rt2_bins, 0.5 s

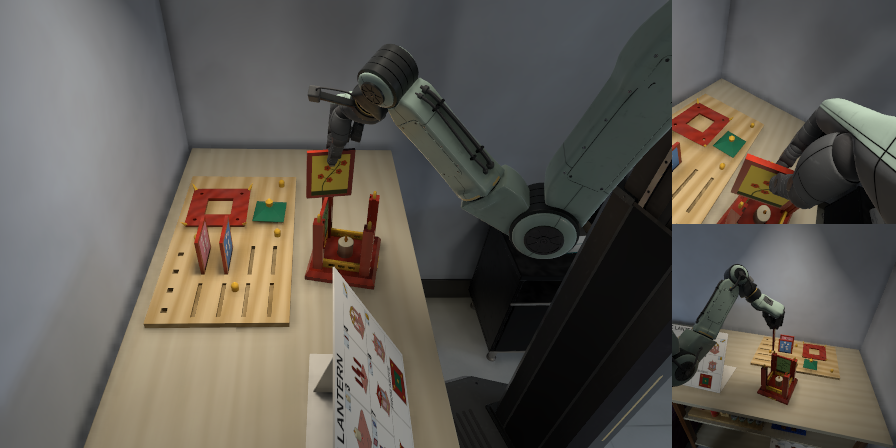R 410 -342 346, 20 -8 -98, -25 -97 3, 0, tips 19 44 149, 22 66 151, 8 53 78, -13 50 70. Base. Camera 648 402 846, -24 -71 -66, -96 29 3

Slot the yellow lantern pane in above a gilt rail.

0 107 141 110 129 128 65 254 128 128 128 128 128 128 128 128 128 128 128 128 128 128 128
